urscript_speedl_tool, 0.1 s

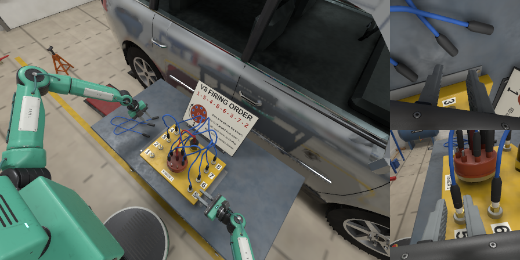R 73 896 187, -73 24 64, 66 -1 75, 22. L -252 940 656, 46 89 -3, 74 -36 56, 32. Base. Camera 1023, 5 85 53, 100 -6 0

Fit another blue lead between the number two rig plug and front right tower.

speedl(in_tool([0.000, 0.000, 0.000, 0.00, 0.00, 0.00]), a=5) # right
rq_move(203) # right
speedl(in_tool([0.038, 0.021, 0.000, 0.11, 0.12, -1.15]), a=5) # left
rq_move(181) # left
set_base([0.000, 0.000, 0.00])
